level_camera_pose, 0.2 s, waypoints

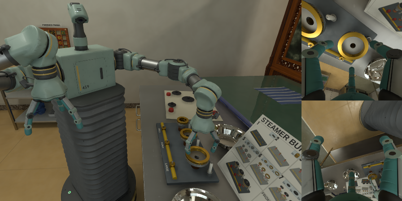R -292 325 485, 0 100 0, 72 0 70, 142, tips 0 -82 147, 71 41 147, -71 41 147. L 213 505 588, 0 100 0, 92 0 -40, 101, tips 0 58 147, 50 -29 147, -52 -30 147. Base. Camera 641, 1 45 89, 100 -2 0
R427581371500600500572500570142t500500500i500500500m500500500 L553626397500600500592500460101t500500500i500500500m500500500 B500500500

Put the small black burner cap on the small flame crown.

L551626425500600499592500460075t500492500i485509500m514509500
